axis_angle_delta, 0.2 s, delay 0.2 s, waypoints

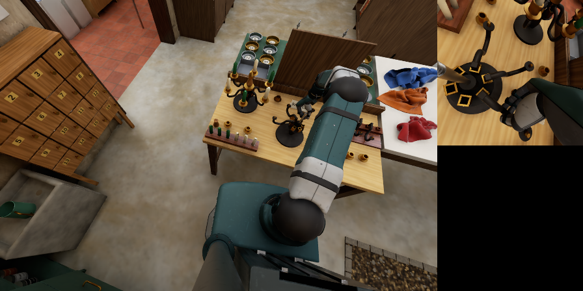R 632 -197 101, -36 -47 -80, 51 62 -60, 6, tips 15 35 124, 24 55 126, 6 57 125. Base. Camera 1 184 886, 43 8 -90, 17 -98 0

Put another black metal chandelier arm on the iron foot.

position: 0.0 0.0 -0.8; rotation: -0.59 0.00 0.81 0.5; gripper: 0.0; thumb: 0.2 1.4 -0.5; index: -0.2 -0.8 -0.3; middle: 0.0 -0.6 -0.3
base: 0.0 0.0 0.0
